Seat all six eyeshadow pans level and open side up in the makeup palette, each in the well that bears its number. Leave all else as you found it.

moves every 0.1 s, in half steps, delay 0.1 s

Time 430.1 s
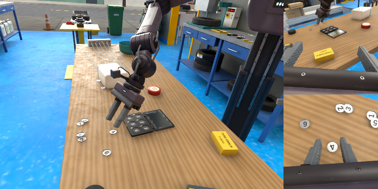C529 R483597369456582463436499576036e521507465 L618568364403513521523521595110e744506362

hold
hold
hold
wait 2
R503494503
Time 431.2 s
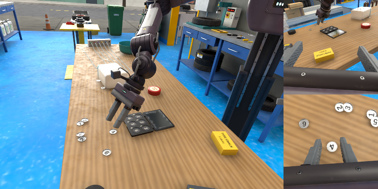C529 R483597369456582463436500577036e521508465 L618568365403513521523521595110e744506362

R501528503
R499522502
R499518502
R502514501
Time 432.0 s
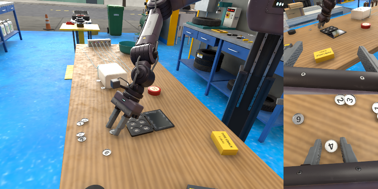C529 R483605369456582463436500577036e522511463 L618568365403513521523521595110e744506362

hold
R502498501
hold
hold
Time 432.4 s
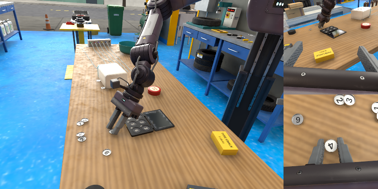C529 R483605369455582463436500577025e522511463 L618568365403513521523521595110e744506362

hold
R506480508500500500495
R515466519500502500500
R530468543500504500500
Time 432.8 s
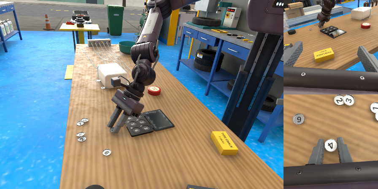C529 R483603370455582463437500577025e522510464 L618568364403513521523521595110e744506362

R544482565500504500500
R548492572500504500500
R548502568500506500500
R535512549
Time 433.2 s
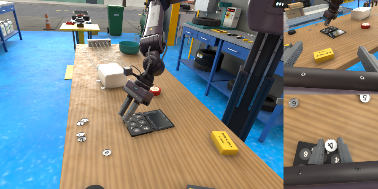C529 R493600384454582465439500579025e521504475 L618568365403513521523521595110e744506362

R521516528
R509512511
hold
hold
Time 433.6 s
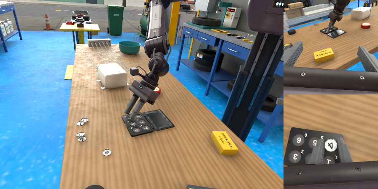C529 R496602389454582466440500580025e521502479 L618568365403513521523521595110e744507362

hold
R501500503
R499502502
R499504502
R502504501500502500510
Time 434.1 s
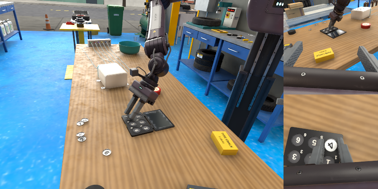C529 R496603389454582466440500580025e521502478 L618568365403513521523521595110e744507362

R502502501500502500505
hold
hold
hold
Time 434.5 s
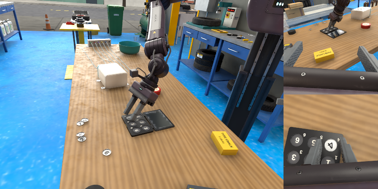C529 R496604389454582466441500581035e521503478 L618568365403513521523521595110e744507362

hold
hold
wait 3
R501490503
R497482501499500502506
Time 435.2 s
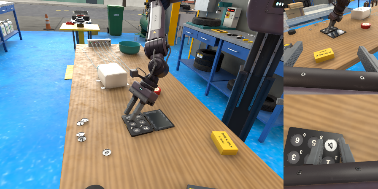C529 R496604389454582466441500581030e521503478 L618568365403513521523521595110e744507362

R476476496497502503500
R450476492492504504500
R425484491490506505500
R411492488489508507500
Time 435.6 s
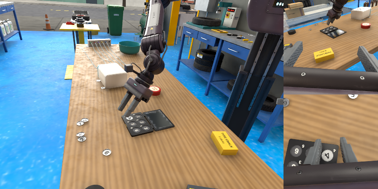C529 R488599388451579464443501582036e521501479 L618568365403513521523521595110e744507362

R402496485489508507500
R400498485489508507500
R405498488489508509500
R416498488489508507500
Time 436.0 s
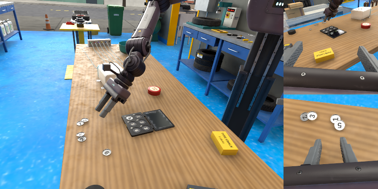C529 R466599385445574461448505585036e521504475 L618568365403513521523521595110e744507362

R442506492492506506500
R466512495494504504500
R485508500
R497500501
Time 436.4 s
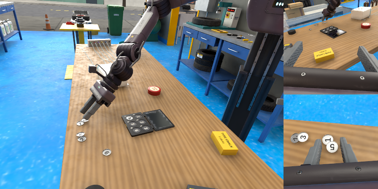C529 R454601383441570460451508587036e522509470 L618568365403513521523521595110e744506362

hold
hold
R502498501499500502495
R502500501497500501500
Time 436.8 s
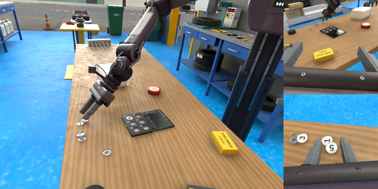C529 R454601383440569460451508587036e522509469 L618568365403513521523521595110e744506362

R502504501497500501500
R502508501
R504510501
R504510501
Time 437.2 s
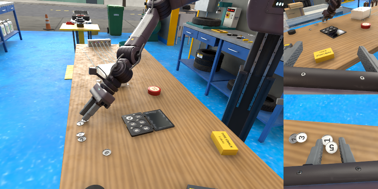C529 R454603383440569459451509587031e522510469 L618568365403513521523521595110e744506362

R502508501
R502504501
hold
hold
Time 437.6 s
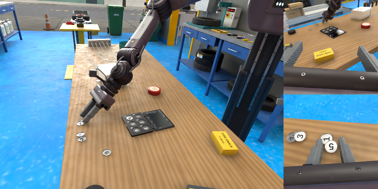C529 R454604383440569459451509587031e523511468 L618568365403513521523521595110e744506362

R501498503500500500490
hold
hold
hold
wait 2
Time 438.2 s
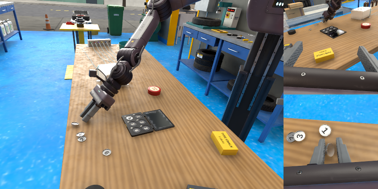C529 R454605383440569459451509587021e523511468 L618568365403513521523521595110e744506362

hold
hold
hold
R502498501500500500515
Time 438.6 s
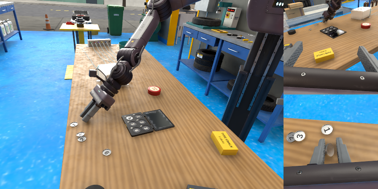C529 R454605383440569459451509587021e523511468 L618568365403513521523521595110e744506362

hold
hold
hold
hold
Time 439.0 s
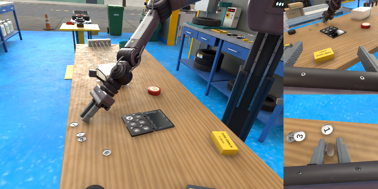C529 R454605383440569459451509587027e523511468 L618568365403513521523521595110e744506362

hold
R504492501
R504486501
R501482503
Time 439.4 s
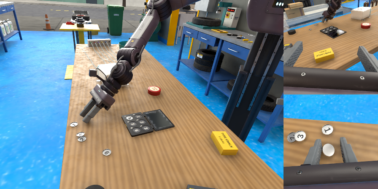C529 R454604383440569459451509587036e523511468 L618568365403513521523521595110e744506362

R502482501
R502486501
hold
R500496500
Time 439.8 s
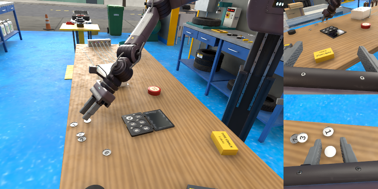C529 R454601383440569459451509587036e522509469 L618568365403513521523521595110e744506362

hold
hold
R506500502499500508497
R508504501497500516497
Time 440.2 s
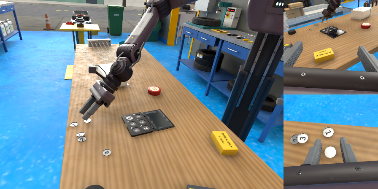C529 R454601383439568459451508587036e522509469 L618568365403513521523521595110e744506362

R513510500496500524500
R514512502494502532500
R512508502495502528500
R510506503496502518500
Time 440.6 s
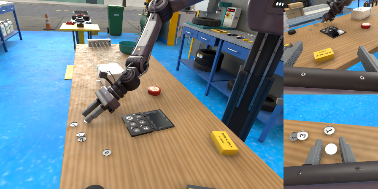C529 R457604383428555458450502587033e524514469 L618568365403513521523521595110e744506362

R504502501
R504504501
hold
R502500501
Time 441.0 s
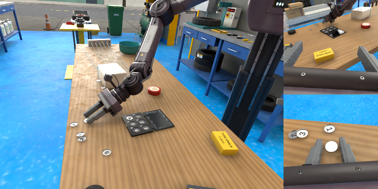C529 R457605383425550457451500587033e526517467 L618568365403513521523521595110e744506362

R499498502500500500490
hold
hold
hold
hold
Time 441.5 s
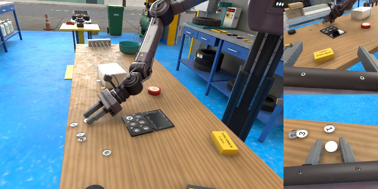C529 R457605383425550457451500587028e526517467 L618568365403513521523521595110e744506362

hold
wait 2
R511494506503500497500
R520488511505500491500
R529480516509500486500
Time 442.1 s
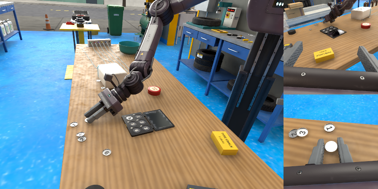C529 R458604383426552458451500587026e525516468 L618568365403513521523521595110e744506362

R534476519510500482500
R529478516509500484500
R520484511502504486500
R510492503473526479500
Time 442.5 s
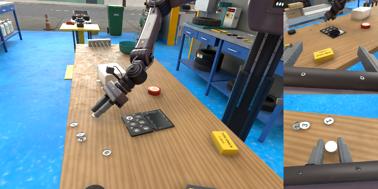C529 R464600387432563462451500587026e523508474 L618568365403513521523521595110e744506362

R504498501445552468500
R504500501433564462500e507512504
R501498503431566461500
R501498503431566461500
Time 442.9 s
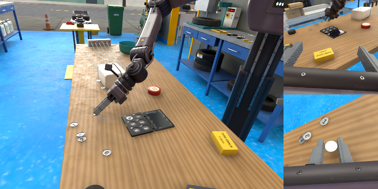C529 R465599387433564462492544589025e524509476 L618568365403513521523521595110e744506362

R501498503433566462500
R502498501433566462500
R502498501432566463500
R502498501432566463500
